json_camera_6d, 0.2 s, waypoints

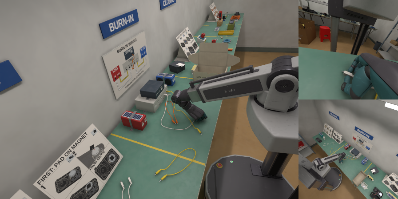R 348 120 1108, 43 54 73, 66 36 -66, 0, tips 18 34 104, 19 60 104, 7 33 80, -8 30 73, -17 30 63. Base. Camera 785, -15 -80 -58
{"arm": {"position": [0.348, 0.120, 1.108], "rotation": [0.611, -0.765, 0.202, 0.663, 0.356, -0.658], "gripper": 0.000, "thumb": [0.018, 0.034, 0.104], "index": [0.019, 0.060, 0.104], "middle": [0.007, 0.033, 0.080], "ring": [-0.008, 0.030, 0.073], "little": [-0.017, 0.030, 0.063]}, "base": [0.000, 0.000, 0.000]}

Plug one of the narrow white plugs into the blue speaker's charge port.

{"arm": {"position": [0.348, 0.120, 1.108], "rotation": [0.611, -0.765, 0.202, 0.663, 0.356, -0.658], "gripper": 0.003, "thumb": [0.018, 0.030, 0.104], "index": [0.018, 0.064, 0.105], "middle": [0.007, 0.034, 0.082], "ring": [-0.009, 0.031, 0.076], "little": [-0.017, 0.031, 0.065]}, "base": [0.000, 0.000, 0.000]}
